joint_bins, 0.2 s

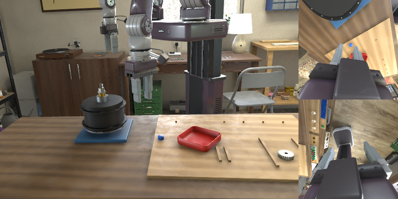R joints -9 3 44 117 0 17 9, 317 -148 247, 0 0 -100, 0 -100 0, 94. L joints 29 42 26 94 1 18 -106, 398 373 154, 0 0 -100, -97 -24 0, 35. Torso joints 875. Base. Camera 726 1093 412, -41 -85 -32, -89 45 -4

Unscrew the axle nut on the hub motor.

128 128 128 128 128 128 128 255 114 120 122 129 127 142 115 94 128 128 128 128
